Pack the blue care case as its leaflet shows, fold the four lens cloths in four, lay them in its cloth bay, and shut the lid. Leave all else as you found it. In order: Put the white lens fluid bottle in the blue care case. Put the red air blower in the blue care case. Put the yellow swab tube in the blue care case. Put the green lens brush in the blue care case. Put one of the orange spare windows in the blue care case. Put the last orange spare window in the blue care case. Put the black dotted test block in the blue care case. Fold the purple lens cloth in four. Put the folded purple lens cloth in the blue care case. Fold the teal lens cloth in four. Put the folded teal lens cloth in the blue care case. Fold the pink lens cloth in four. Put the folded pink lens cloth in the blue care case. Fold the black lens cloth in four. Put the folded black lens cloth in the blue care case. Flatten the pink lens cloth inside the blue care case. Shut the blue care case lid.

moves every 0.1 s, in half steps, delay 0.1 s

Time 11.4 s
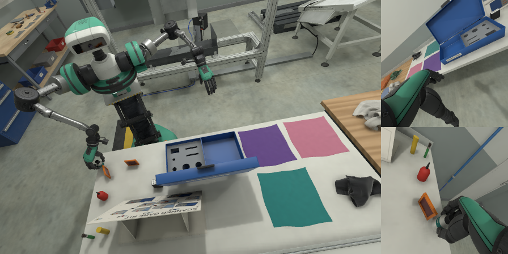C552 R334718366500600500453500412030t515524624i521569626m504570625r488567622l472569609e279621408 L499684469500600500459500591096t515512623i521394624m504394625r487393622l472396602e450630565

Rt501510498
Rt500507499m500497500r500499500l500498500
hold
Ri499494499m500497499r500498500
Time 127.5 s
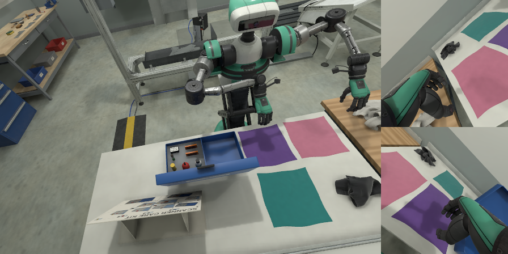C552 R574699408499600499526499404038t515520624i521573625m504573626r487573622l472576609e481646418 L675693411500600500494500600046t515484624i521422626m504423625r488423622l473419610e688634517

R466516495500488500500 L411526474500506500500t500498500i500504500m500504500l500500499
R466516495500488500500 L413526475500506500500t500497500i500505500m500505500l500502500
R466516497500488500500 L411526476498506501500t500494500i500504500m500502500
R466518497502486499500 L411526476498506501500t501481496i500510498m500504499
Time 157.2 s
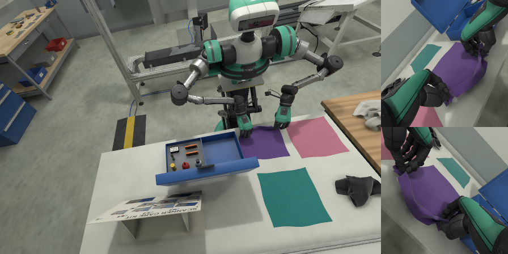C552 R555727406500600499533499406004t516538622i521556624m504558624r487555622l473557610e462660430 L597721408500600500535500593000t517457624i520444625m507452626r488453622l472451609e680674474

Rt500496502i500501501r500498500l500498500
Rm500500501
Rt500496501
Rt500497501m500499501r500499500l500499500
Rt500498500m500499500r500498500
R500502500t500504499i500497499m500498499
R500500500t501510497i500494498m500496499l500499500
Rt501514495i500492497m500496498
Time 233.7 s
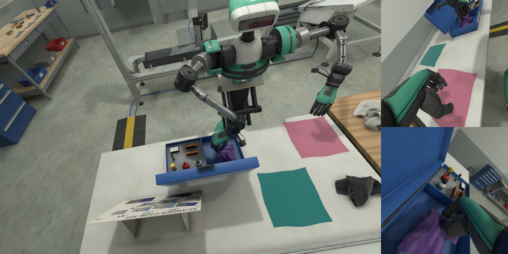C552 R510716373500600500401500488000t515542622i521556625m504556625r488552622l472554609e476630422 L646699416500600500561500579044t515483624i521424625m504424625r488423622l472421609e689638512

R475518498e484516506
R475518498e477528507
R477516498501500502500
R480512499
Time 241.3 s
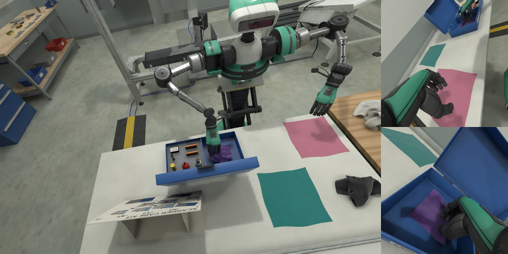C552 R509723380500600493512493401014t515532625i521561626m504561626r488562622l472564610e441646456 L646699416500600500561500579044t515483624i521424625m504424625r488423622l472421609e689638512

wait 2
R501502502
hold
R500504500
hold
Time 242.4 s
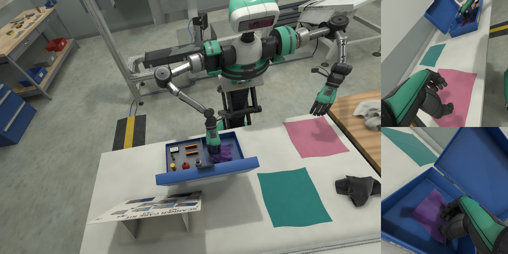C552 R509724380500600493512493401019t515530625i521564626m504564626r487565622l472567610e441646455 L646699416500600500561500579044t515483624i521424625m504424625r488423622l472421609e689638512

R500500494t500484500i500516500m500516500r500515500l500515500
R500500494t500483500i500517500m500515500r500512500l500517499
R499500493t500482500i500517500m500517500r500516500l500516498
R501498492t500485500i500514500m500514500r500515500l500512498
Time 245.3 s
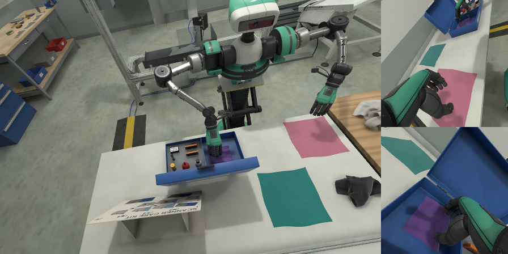C552 R509711374500600495516495401051t515514625i521580626m504579626r487579622l473582609e441643455 L646699416500600500561500579044t515483624i521424625m504424625r488423622l472421609e689638512

R495454515507492502500t500502499i500496499m500498499
R495462512506494500500t500501500i500499500m500500499
R496470511504496499500t500501500
R498482507503496500500i500501500m500501500
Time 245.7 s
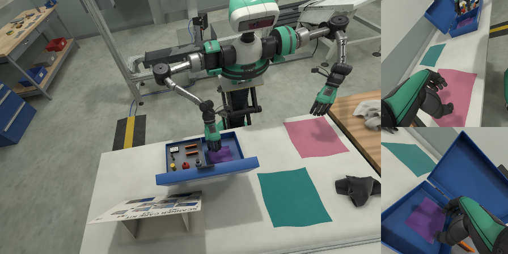C552 R508703377500600499520499402048t515515625i521578626m504578625r488579622l473581609e440643459 L646699416500600500561500579044t515483624i521424625m504424625r488423622l472421609e689639512

hold
hold
hold
R516500500t500496500i500504500m500504501r500504500l500504500 L494502487498498501500t500506500i500494500m500494500r500494500l500495500
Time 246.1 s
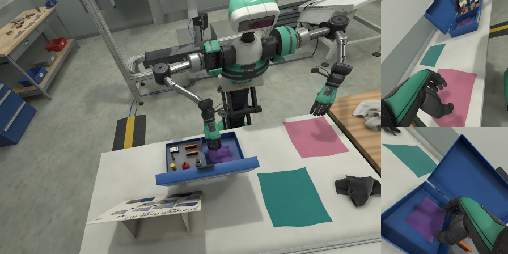C552 R508703378499600500521500402048t515515625i521578625m504579625r488579622l473581609e440643459 L646699416500600500561500579044t515483624i521424625m504424625r488423622l472421609e689639512

R533496501499498498500 L486504475498496501500
R551494501497496500500m500503500 L479508460497494500500r500495500l500496500
R562492502497496500500 L474510451496490501500l500498500
R578492504497494500500 L466510439496488501500
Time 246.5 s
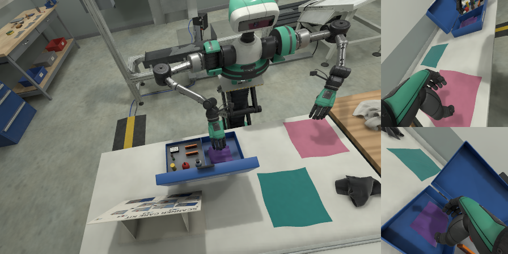C552 R517702378500600498523499403055t515512625i521582625m504582625r487582622l473585609e442640453 L642701409499600499558502582055t515488624i521418625m504418625r488417622l472415609e691644505

R589490505496492498500 L461512430495486504500
R595490506496492498500 L459512425494486502500
R596488504496494498500 L459512425494486502500e486548422
R596490504496492498500 L459512425494486502500
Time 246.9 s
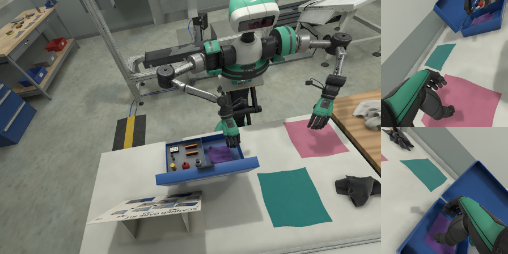C552 R535700379500600496528496404056t515512625i521582625m504583625r487582622l473585609e451637440 L634703394498600496549505587056t515489624i521418625m504418625r488417622l472415609e689655489

R592492500496492498500 L459512425494486502500
R585500488496492498500 L457516426494486502500
R576508472493494498500e563494448 L459514425494486502500
R566518454492494497500e559502455 L462516425494486502500
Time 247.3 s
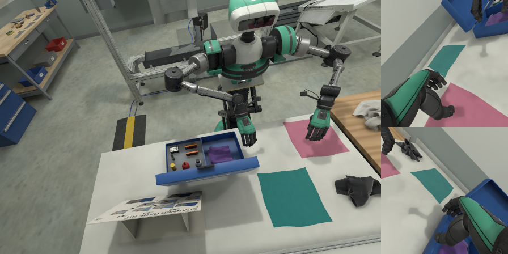C552 R553700377501600493533493406056t515512625i521582625m504583625r487582622l473585609e464634429 L625706378496600493541508591056t515489624i521418625m504418625r488417622l472415609e684664474

R554526440492494497500e555512460 L463518424496486501500
R545532430492494497500e554520464 L466520424494488500500
R538534425492494497500e552522468 L470524423493490501500
R529538420493496498500e550522473 L473526423493492501500
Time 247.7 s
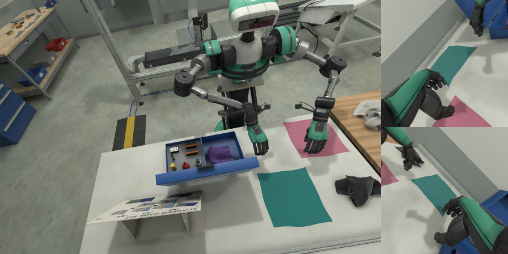C552 R564707362504599488537487408056t515512625i521582625m504583625r487582622l473585609e475637421 L618712361496599489532512594056t515489624i521418625m504418625r488417622l472415609e675670461

R519538418496498498500 L473530423496492501500
R512536416496500498500 L474528424496492501500
R507536420496500498500 L477528427494492500500
R504534425496500498500 L479524433494492500500
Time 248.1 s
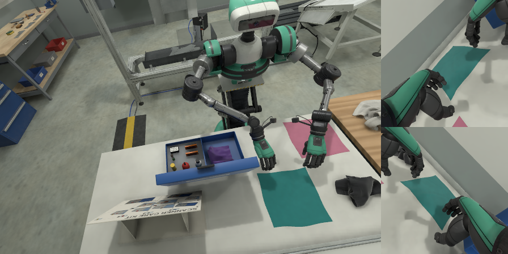C552 R568714347505599486537485408056t515512625i521582625m504583625r487582622l473585609e485642416 L613717347496599487527514595056t515489624i521418625m504418625r488417622l472415609e663674450

R504530434496500498500 L480520440494492500500
R503524442 L484518451496494501500
R502520451 L488518458496496501500
R500520463497500500500 L492518470
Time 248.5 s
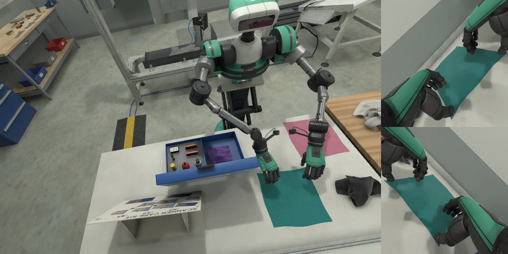C552 R569719335506599485537484409056t515512625i521582625m504583625r487582622l473585609e494647414 L610721336496599484523516596056t515489624i521418625m504418625r488417622l472415609e654675443

R499520477 L494518481497498500500
R498520489 L498516491
R499514496 L500514497
R500508500 L501508502
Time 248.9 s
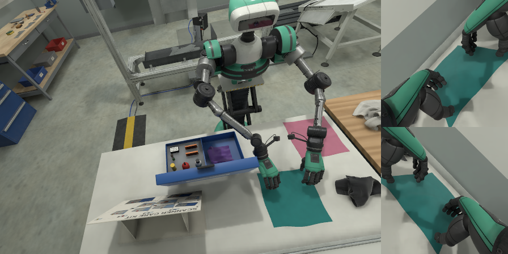C552 R569723331506599484537483409056t515512625i521582625m504583625r487582622l473585609e497650414 L609725333496598483522517596056t515489624i521418625m504418625r488417622l472415609e650676442

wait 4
R500500500
hold
hold
hold
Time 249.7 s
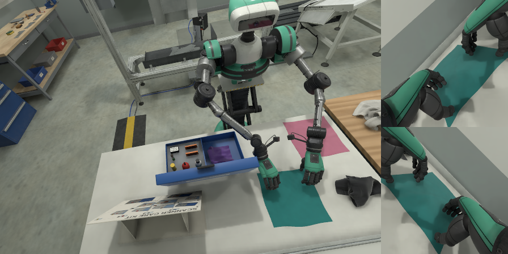C552 R569724331506599484537483409056t515512625i521582625m504583625r487582622l473585609e497650414 L609725333496598483522518596056t515489624i521418625m504418625r488417622l472415609e651676442

R500502500 L500500500
R499504498 L502504499
R500506497 L500506497
R500504497 L500506497
R500504497 L500504497
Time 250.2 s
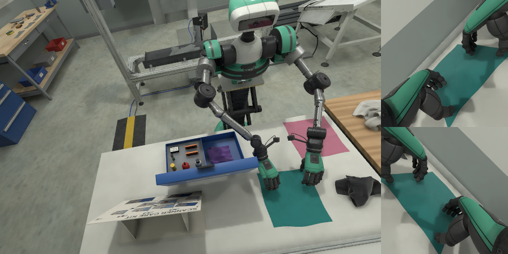C552 R569725331506599484537483409056t515512625i521582625m504583625r487582622l473585609e497651414 L609726333496598483522517596056t515489624i521418625m504418625r488417622l472415609e650677442

R500504497 L500504497
hold
hold
hold
R498502510 L499502511
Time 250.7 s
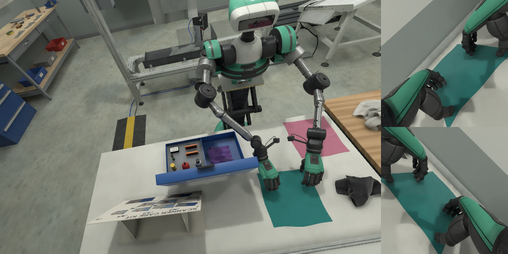C552 R569725331506599484537483409056t515511625i521582625m504583625r487582622l473585609e498651414 L609726333496598483522517596056t515489624i521418625m504418625r488417622l472415609e649677442

R495504522 L497502524
R493502538 L494502539
R494502548 L493502551t500501501
R493504553t501497500 L493502556502500499500e539506530
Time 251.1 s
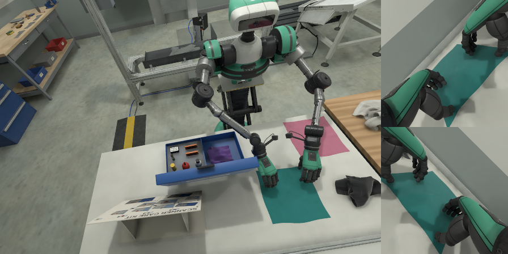C552 R568725337506599484537483409054t515513624i521582625m504583625r487582622l473585609e492650415 L608726340496598483522518596054t515487624i521418625m504418625r488417622l472415609e655679446

R492504555 L493502556t500502501e538504528
R490504556503500500500 L491504558503500500500e533506529
R491504558t500496500 L491504558t501502500e530508532
R493504556 L491504558t501503500e529506531
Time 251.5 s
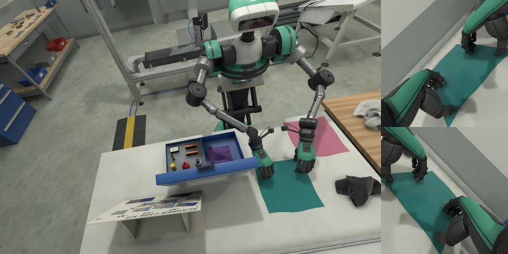C552 R566725348506599485537484409055t515513624i521582625m504583625r487582622l473585609e485650417 L606726351496599484522516596054t514487625i521418625m504418625r488417622l472415609e662680452

R493504556501500502500t500496500 L491504558503500500500t501504499
R490504556 L491504558
R491506558 L491504558
R490506556503500500500e475494511 L491502558t501503500
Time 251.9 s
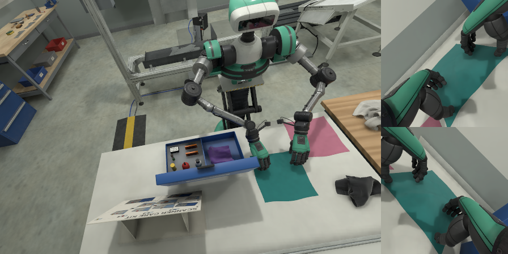C552 R565725360505599485537484409056t515511624i521582625m504583625r487582622l473585609e479650419 L605727363496599485522515596056t515489624i521418625m504418625r488417622l472415609e667681458

R491506558 L491502558
R491506558 L493502556503500500500
R491506558501500502500t501497500 L491502558
R490506556 L491502558t500501501
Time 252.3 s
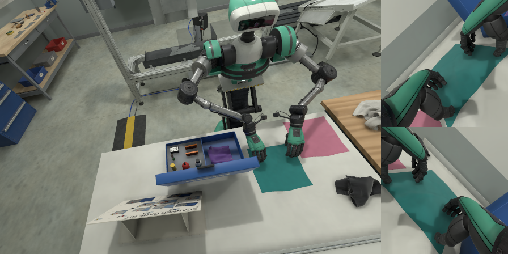C552 R563725371505599486537485408056t515511624i521582625m504583625r487582622l473585609e474649421 L603727374496599486522514596057t515490624i521418625m504418625r488417622l472415609e671681464

R490506556503500500500 L491502558502500499500
R491506558 L493504556
R491506558 L491504558t500501500
R491506558501500502500 L491504558503500500500e518492524
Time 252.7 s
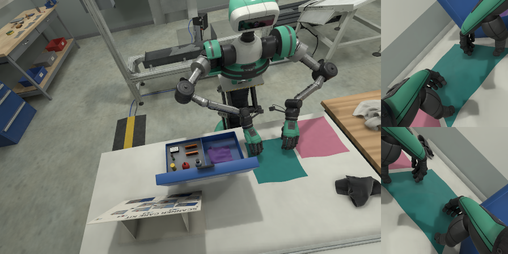C552 R561725382505599487537486408056t515511624i521582625m504583625r487582622l473585609e470650423 L601727386497599487522514596056t515489625i521418625m504418625r488417622l472415609e674681470

R492506555 L491504558
R493506551 L493504551
R493506543 L495504544t501501500
R493506535503500500500t501497501 L495504534
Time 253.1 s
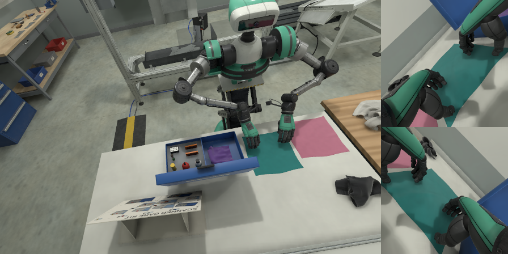C552 R560725392504599488537487408056t515511624i521582625m504583625r487582622l473585609e468651425 L599727397497599487522513597055t515488625i521418625m504418625r488417622l472415609e677680474

R495506525 L495502525
R496506514 L498502513
R498506507
L500502500t500502500
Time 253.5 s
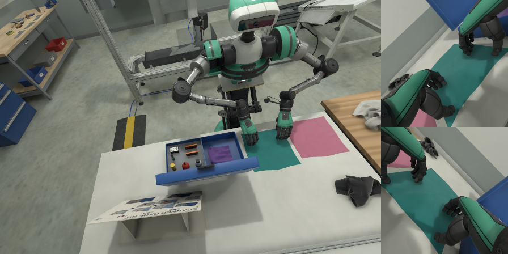C552 R559725395504599489538488408055t515512625i521582625m504583625r487582622l473585609e467651425 L599727400497599488522513597055t515488625i521418625m504418625r488417622l472415609e678680476

hold
R498504501t501500500i500497500m500497500r500497500l500497500 Lt500499500i500503500m500503500r500503500l500502500
R498496501t500503500i500495500m500495500r500495500l500495500 L500492500t500496500i500505500m500505500r500505500l500504500
R500486497i500495500m500495500r500495500l500495500 L500482497502500499500t500495500i500505500r500505500l500504500
R503480485501500502500t500504500i500496500m500495500r500496500l500496500 L503480482504500499500i500504500m500504500r500504500l500504500
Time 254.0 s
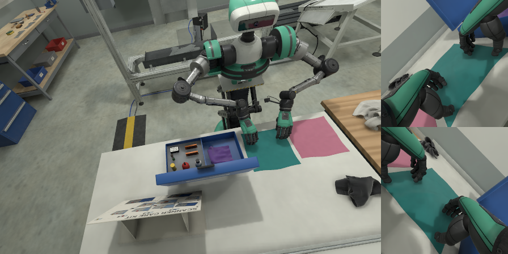C552 R559724395504599489538488408049t515514625i521578625m504578625r488578622l473580609e467650426 L599725400497599488522512597048t515485625i521422625m504422625r488422622l472419609e678679475

R504484470505498503500t500504500e508478493 L504484468507500499500t500499500i500501500m500500501r500504500l500505500
R504492459508498503500t500501499i500499500m501500500r500497500l500497500e515478490 L505492456509500498500t500495499i500503500m500501500r500506500l500507500
R505498454508496503500t500506499i500496500m500498500r500497500 L506496452509500498500t500499500i500501500m500501500r500501500l500501500
R506500452510496505500t500502500i500499500m500499500r500501500l500501500 L507500449509500498500t500496499i500502500m500502499r500498500
